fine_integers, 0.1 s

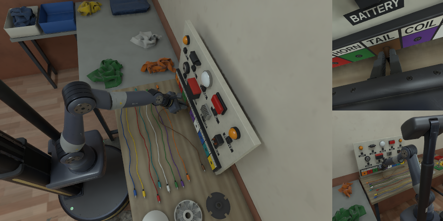R 674 98 72, 76 1 -65, 0 -100 -2, 12. Base. Camera 394 -395 925, 17 49 -86, 96 -27 4
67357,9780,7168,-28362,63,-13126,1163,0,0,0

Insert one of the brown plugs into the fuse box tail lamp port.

67251,9794,7183,-28386,66,-13095,2263,0,0,0
